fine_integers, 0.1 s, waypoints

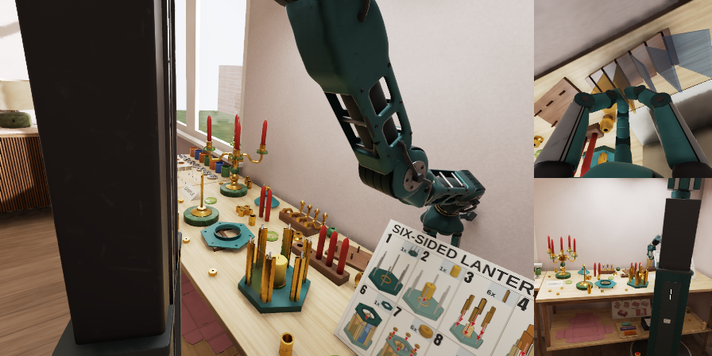R 591 175 131, 7 -2 -100, -50 -87 -2, 0, tips 0 -7 151, 9 5 153, -6 3 151. Base. Camera -39 -346 544, 24 91 -33, 97 -23 9
59133,17543,13078,30317,-8088,1114,0,0,-693,15073,907,524,15258,-566,327,15144,0,0,0

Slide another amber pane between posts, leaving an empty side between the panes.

59139,17542,13216,30292,-8139,1096,1838,0,1058,13976,-1827,-1038,13204,1846,-1022,13236,-18,0,2
